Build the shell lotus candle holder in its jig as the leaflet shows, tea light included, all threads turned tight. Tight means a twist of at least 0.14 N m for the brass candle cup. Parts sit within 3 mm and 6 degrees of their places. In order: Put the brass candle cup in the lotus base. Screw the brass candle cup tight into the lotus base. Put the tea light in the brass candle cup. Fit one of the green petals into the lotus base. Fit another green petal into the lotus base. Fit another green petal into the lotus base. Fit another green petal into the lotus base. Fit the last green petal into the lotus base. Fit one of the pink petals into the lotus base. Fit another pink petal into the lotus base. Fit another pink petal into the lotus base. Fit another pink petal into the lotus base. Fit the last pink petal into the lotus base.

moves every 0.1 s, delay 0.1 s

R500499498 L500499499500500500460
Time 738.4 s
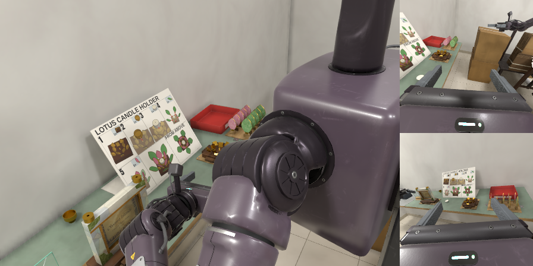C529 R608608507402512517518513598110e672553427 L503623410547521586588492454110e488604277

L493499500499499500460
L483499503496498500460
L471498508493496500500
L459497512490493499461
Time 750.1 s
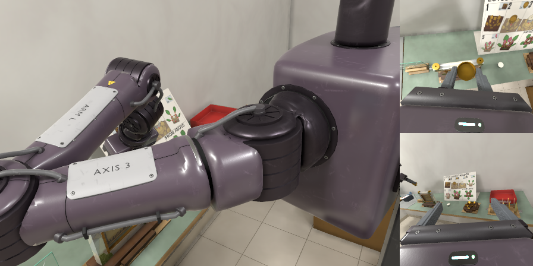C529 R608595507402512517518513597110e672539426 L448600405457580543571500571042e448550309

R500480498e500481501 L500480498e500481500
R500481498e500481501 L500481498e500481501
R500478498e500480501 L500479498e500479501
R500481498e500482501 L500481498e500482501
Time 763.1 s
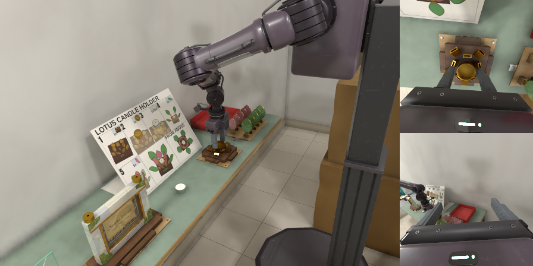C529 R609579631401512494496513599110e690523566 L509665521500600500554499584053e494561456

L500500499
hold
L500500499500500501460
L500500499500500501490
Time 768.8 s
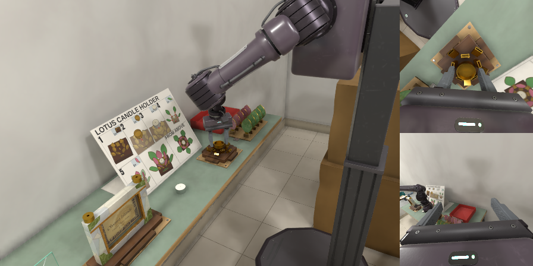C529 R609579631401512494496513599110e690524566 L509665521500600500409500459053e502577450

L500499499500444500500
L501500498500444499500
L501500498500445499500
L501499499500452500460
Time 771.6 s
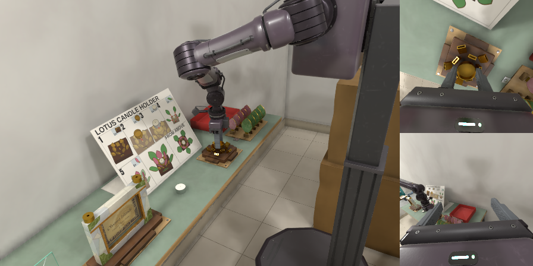C529 R609579631401512494496513599110e689523566 L509665521500600500544500590042e493556460

L500500499501555500500
L500500500501555500500e500483515
L500500500501555500500
L500500499501555500500e501487511
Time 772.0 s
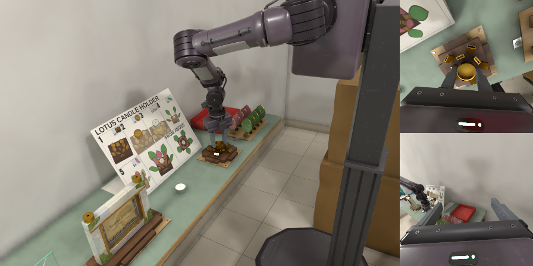C529 R609579631401512494496513599110e690523566 L509665521500600500596500527042e493549465

L500500499501555500500e501497505
L500500499500555500500e500502498
L500500499501555500500e500504498
L500500499501556500500e500502499
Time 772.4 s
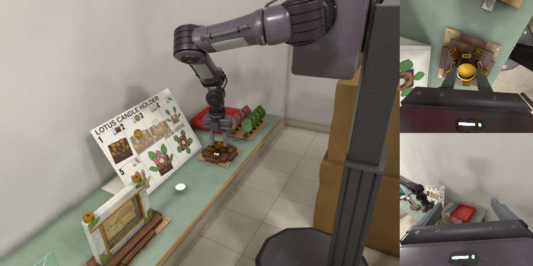C529 R608579631401512494496513599110e690523566 L509665521500600500585500447042e493548466

L500500499500556500500e501498503
L500500499500555500500
L501500499500555500500
L501500499500549501500
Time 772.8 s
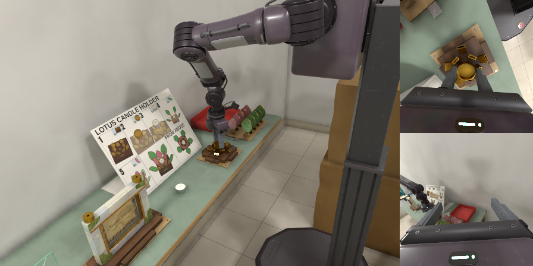C529 R609579631401512494496513599110e690523566 L509665521501600500517500401042e494544469

L501500499501528500500
hold
hold
L500500499500500500500
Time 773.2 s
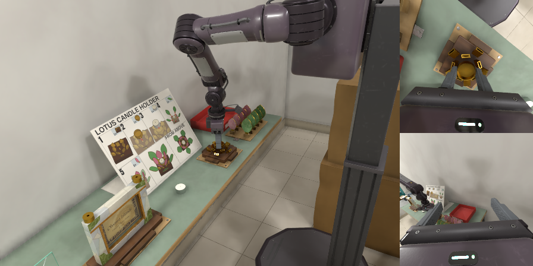C529 R608579631401512494496513599110e690523566 L509665521500600500492500400042e494542471

hold
hold
L500500499500500500511
hold
hold
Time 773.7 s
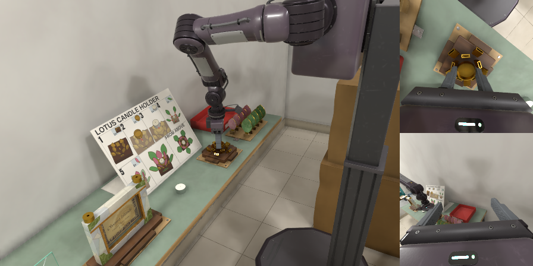C529 R609579631401512494496513599110e690523566 L509665521500600500492500400042e494542471

hold
hold
hold
L501499498501493500500
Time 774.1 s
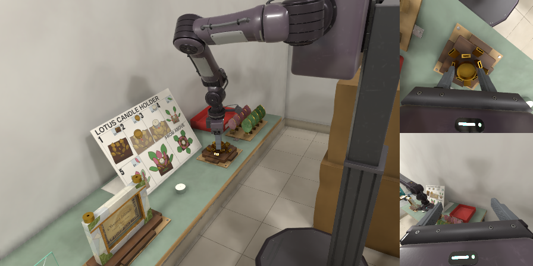C529 R608579631401512494496513599110e690523566 L509666521500600500492500400053e494542471

L501499499500472500500
L500499499500453500500
L500500498500446500500
L500500498500445500500
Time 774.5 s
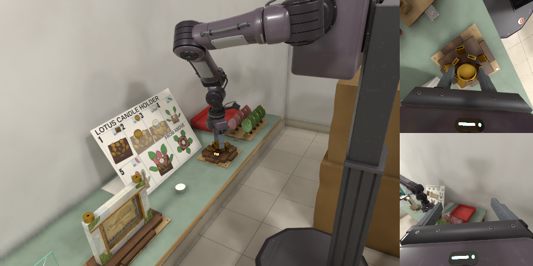C529 R609579631401512494496513599110e690523566 L509665521500600500549500413053e493547466

L500500499500444500500
L500499499500444500500
L501499499500445500500
L501500499500445500500
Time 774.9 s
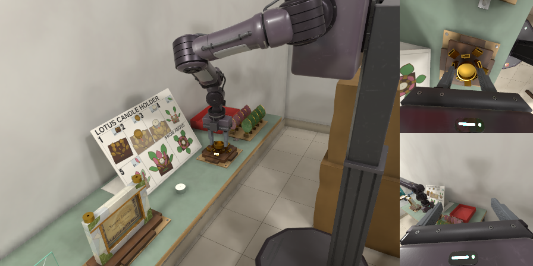C529 R609579631401512494496513599110e690523566 L509665521500600500598500479053e493555460

L500500499500445500500
L500499499500445500500
L500499498500445500500
L500500499500445500500
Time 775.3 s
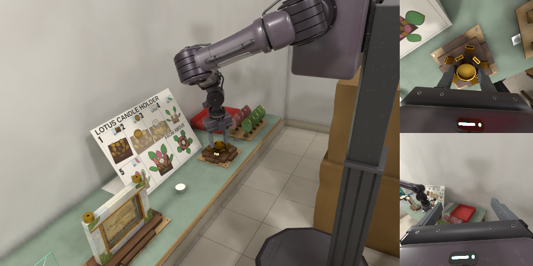C529 R609579631401512494496513599110e690523566 L509665521500600500581500559053e495562456

L500500499500445500500
L501500499500444500500
L500500498500444500500
L500499499500445500500e505511497
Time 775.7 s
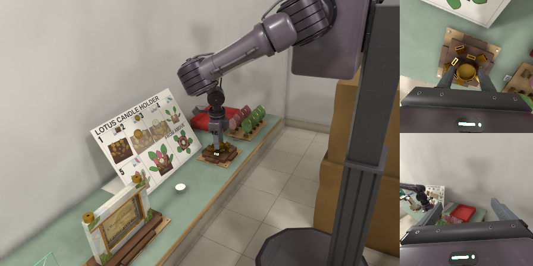C529 R609579631401512494496513599110e690523566 L509666521500600500510500600053e497569452

L500499499500445500500
L501499499500445500500
L501500498500445500500
L500500499500445500500
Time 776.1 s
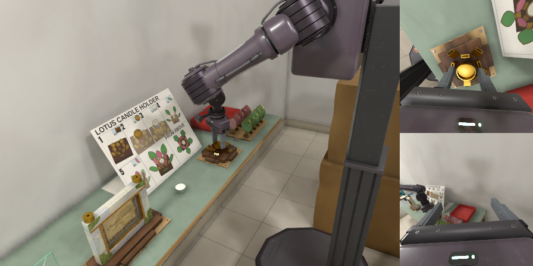C529 R608579631401512494496513599110e690524566 L509665521500600500433500574053e500575450

L500500499500445500500
L501499499500445500500e503504501
L501499499500445500500
L500499499500445500500e501500502
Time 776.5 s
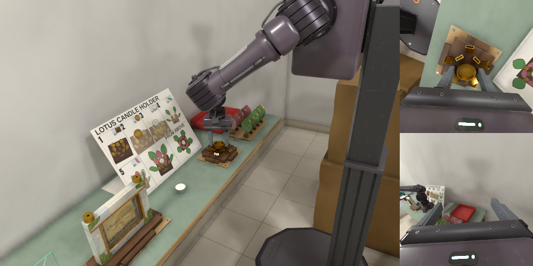C529 R609579631401512494496513599110e690524566 L509665521500600500400500500053e502578449

L501500498500444499500e500499502
L500499499500444500500e499498502
L500500499500445500500
L500499499501445500500
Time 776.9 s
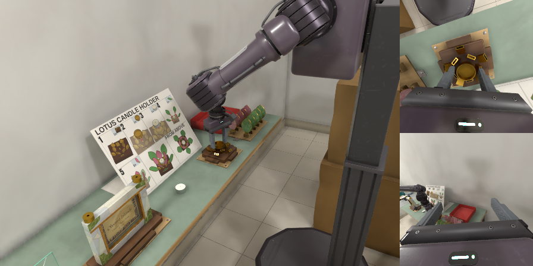C529 R608579631401512494496513599110e690523566 L509665521500600500434500425053e503578449

L501500498500445500500e507510498
L501500499500452500460
L500499499500473500460
L500499499500491500460
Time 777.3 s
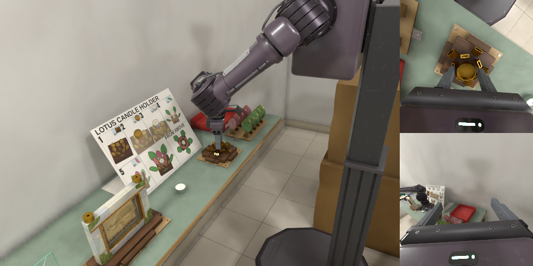C529 R609579631401512494496513599110e690524566 L509666521500600500493500400048e505582448

L500499499500499500460
L500500499501500500490
L500500499501500500490
L500500499500507500490
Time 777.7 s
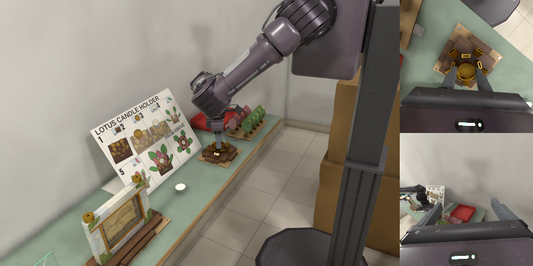C529 R609579631401512494496513599110e690524566 L509665521500600500494500400042e505582448

L500500499500528500500
L500500499500547500500
L500500499500554500500
L500500499500555500500e491486505
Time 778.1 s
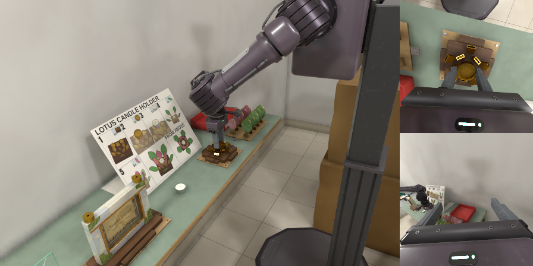C529 R609579631401512494496513599110e690524566 L509666521500600500439500421042e503579449

L500500499501556500500
L500500499501556500500
L500500499500555501500
L500500499500555501500
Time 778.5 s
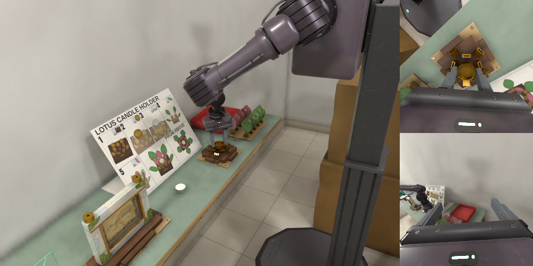C529 R609579631401512494496513599110e689523566 L509666521500600500400500492042e500573451

L500500499501555500500e492485507
L500500499501555500500
L500500499500556501500
L500500499500556501500
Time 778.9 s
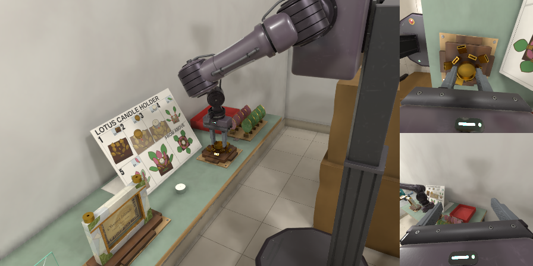C529 R609579631401512494496513599110e690524566 L509666521501600500428500569042e496567454

L500500499501555501500
L500500499501555500500
L500500499501555500500e495482510
L500500499501556501500
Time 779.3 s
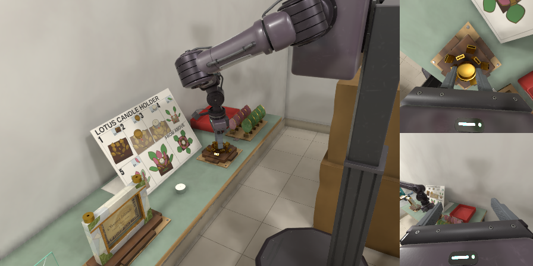C529 R609579631401512494496513599110e690523566 L509666521501600500514500599042e494561457

L500500499501556501500
L500500499501555500500
L500500499501555500500
L500500500501555500500
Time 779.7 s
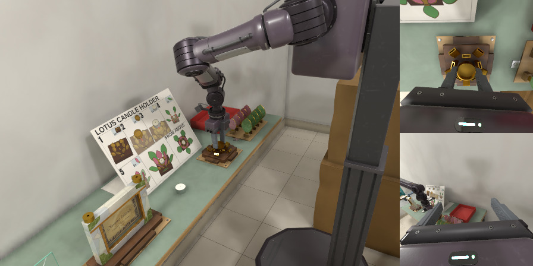C529 R609579631401512494496513599110e689523566 L509666521500600500577500564042e493554462

L500500500501555500500
L500500500501556500500
L500500499501555500500e501489509
L500500499501555500500e501497505
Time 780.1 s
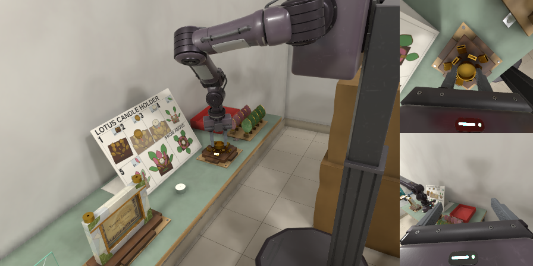C529 R609579631401512494496513599110e689523566 L509666521500600500599500486042e493548466

L500500499500555500500e501502502
L500500499500555500500e501504501
L501500499501555500500e501502502
L501500499501556500500
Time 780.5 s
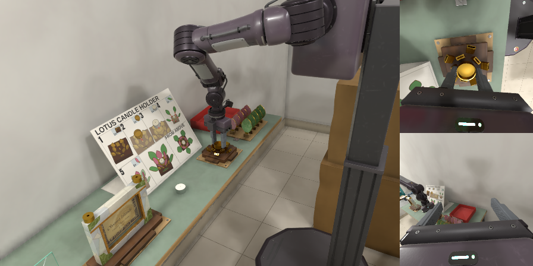C529 R608579631401512494496513599110e690523566 L509666521500600500556500417042e493548466

L501500499500556500500
L501500499500548500500
L500500499501527500500
L501500499501509500500
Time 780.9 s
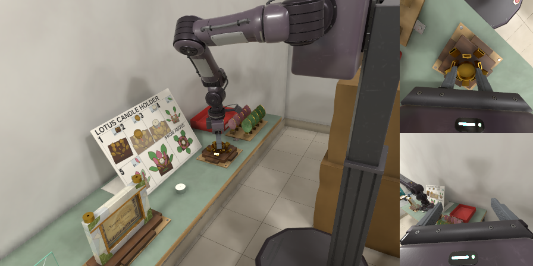C529 R609579631401511494496513599110e690523566 L509666521500600500493500400042e494542471

hold
hold
L501500499500500500511
hold
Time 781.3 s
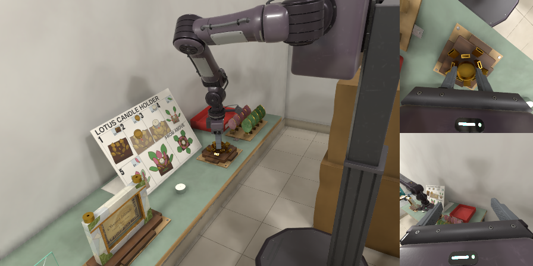C529 R608579631401512494496513599110e690523566 L509666521500600500492500400042e494542471

hold
hold
hold
hold
L499499499500493500500
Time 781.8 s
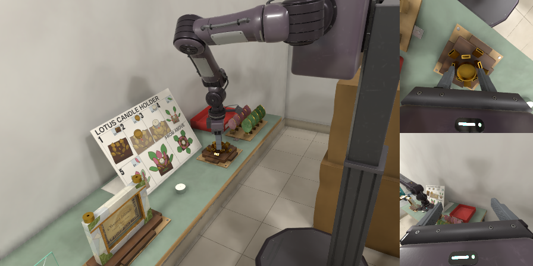C529 R609579631401512494496513599110e690523566 L510666521500600500492500400053e494542471

L500499499500472500500
L500499499500453500500
L500499498500446500500
L500499498500445500500
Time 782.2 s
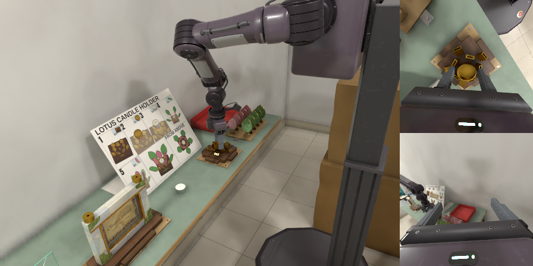C529 R609579631401512494496513599110e690523566 L509666521501600500540499408053e493548466

L500500498500444500500
L500500499500444500500
L501500499500445500500
L501500499500445500500
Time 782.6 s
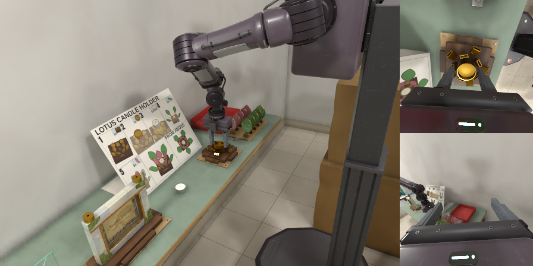C529 R609579631401512494496513599110e690523566 L509666521501600500595499469053e493556460

L500499499500445500500
L500499499500445500500
L500500498500445500500
L501500499500445500500
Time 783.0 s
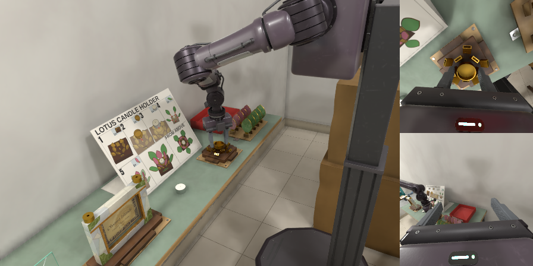C529 R609579631401512494496513599110e690523566 L509666521501600500587499550053e495563456

L500500499500445500500
L500499499500445500500
L500499499500445500500
L501500499500445500500e506511498
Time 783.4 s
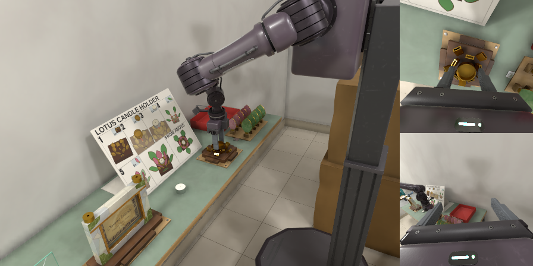C529 R609579631401512494496513599110e690523566 L509666521500600501520499598053e497569452

L501500498500445500500
L500499499500445500500
L500500498500445499500
L501500499500445499500
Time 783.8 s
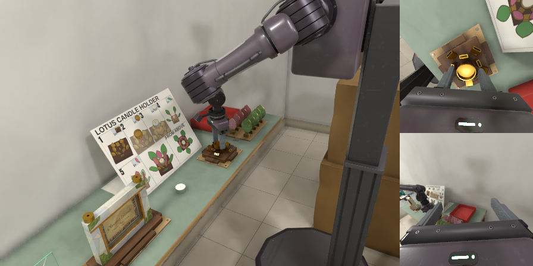C529 R609579631401512494496513599110e689523566 L509666521500600500441500581053e500575450

L501500499499444500500
L500499499500444500500e505507501
L500499499500445500500e501502501
L500499499500445500500e499499502
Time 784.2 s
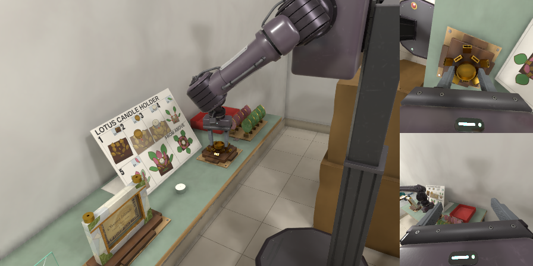C529 R609579631401512494496513599110e689523566 L509666521500600500400500499053e503578449

L501499499500445500500e500500502
L501499499500445500500e500499502
L501500499500445500500
L500500499500445500500
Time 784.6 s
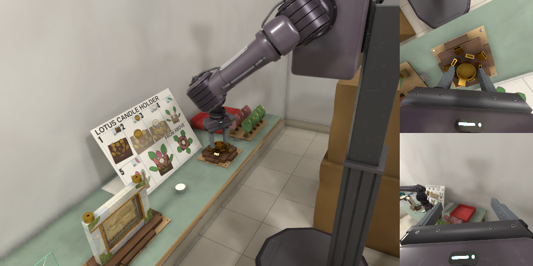C529 R609579631401512494496513599110e690523566 L509666521500600500426500433053e503579449

L500500498500445499500e507510498
L500499499500451500460
L500499498500472500460
L500500499501492500460
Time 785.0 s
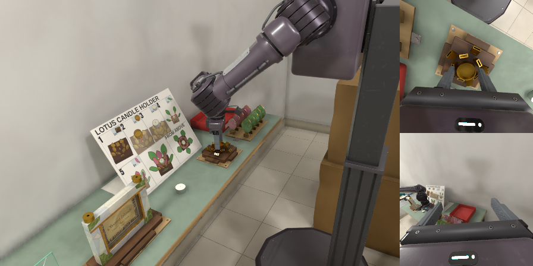C529 R608579631401512494496513599110e690524566 L510666521500600500491500400053e506583448

L500500498
L501500499500500500490
L501500499500500500490
L501500499500507500490
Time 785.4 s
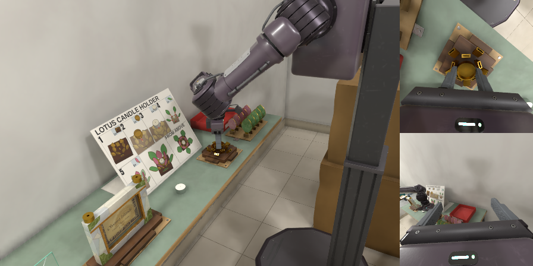C529 R609579631401512494496513599110e690524566 L509666521500600500494500400042e506583448

L501500499500528500500
L501500499500547500500
L500500499500554500500
L500500499501555500500e490486505
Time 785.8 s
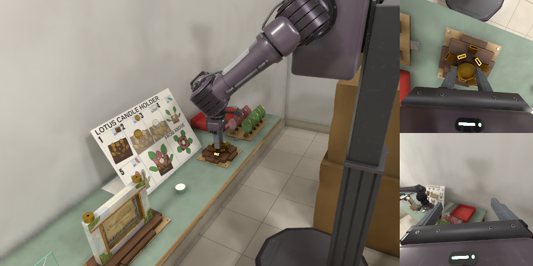C529 R608579631401512494496513599110e690524566 L509666521500600500448500415042e503579449

L500500499501555500500
L500500499500556500500
L500500498500556501500
L500500498501555501500
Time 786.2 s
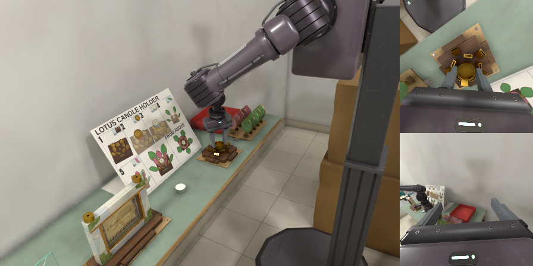C529 R609579631401512494496513599110e690524566 L510666521501600500402501483042e500574451

L500500498500555500500
L500500498500555501500e493484510
L500500499500555501500
L500500499500555500500
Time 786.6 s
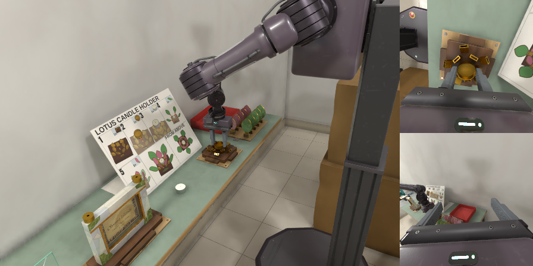C529 R609579631401512494496513599110e690523566 L510666521500600500428500569042e497567454

L500500499501556500500
L499500499501556500500
L499500499500555501500
L499500499501555501500e496483512
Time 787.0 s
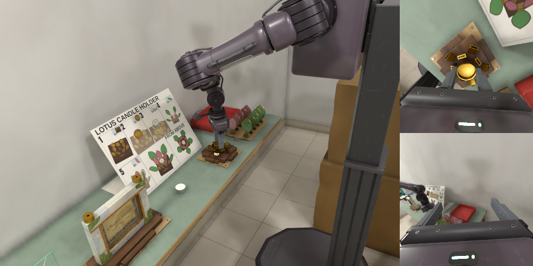C529 R609579631401512494496513599110e689523566 L510666521501600500493500600042e495562457

L500500500501555500500
L500500500501556500500
L500500500501555501500
L500500500501555501500
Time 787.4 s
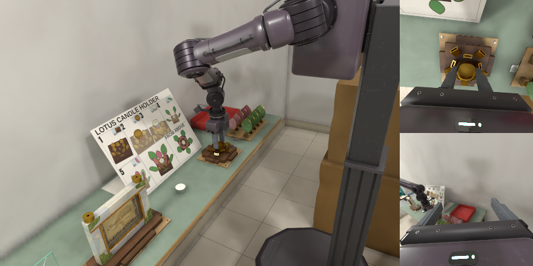C529 R608579631401512494496513599110e689524566 L509666520500600500577500564042e493554462

L500500500501555500500
L500500500501556500500
L501500500501556500500e501489510
L501500500500555500500e501496504
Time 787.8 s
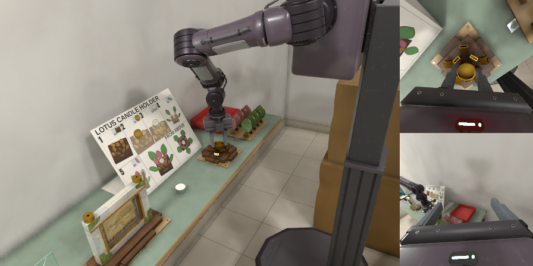C529 R609579631401512494496513599110e689524566 L509666520500600500600500496042e493548466

L501500500500555500500e501501501
L501500500501555500500e501500502
L501500500501555500500e501500503
L501500500500556500500
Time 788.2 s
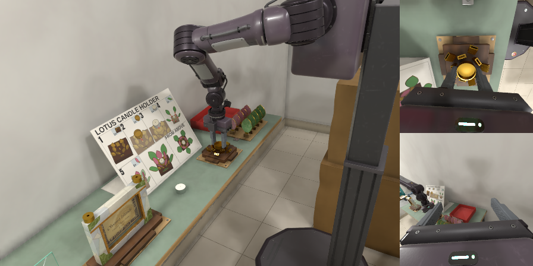C529 R608579631401512494496513599110e689523566 L509666521500600500564500423042e493547466

L501500500501556500500
L501500499501549500500
L501500499500527500500
L501500499500508500500
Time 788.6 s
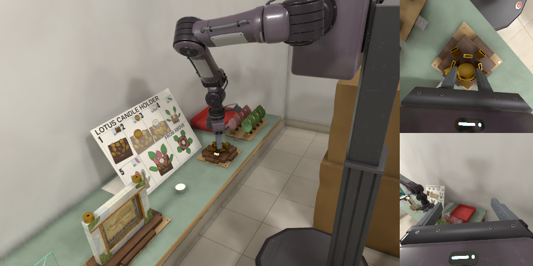C529 R609579631401512494496513599110e690524566 L509666521500600500495500400042e494542471

hold
hold
L501500499500500500511
hold
hold
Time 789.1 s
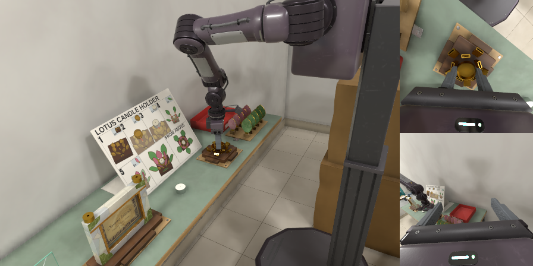C529 R608579631401512494496513599110e690523566 L509666521500600500492500400042e494542471

hold
hold
hold
L500499498501493500500
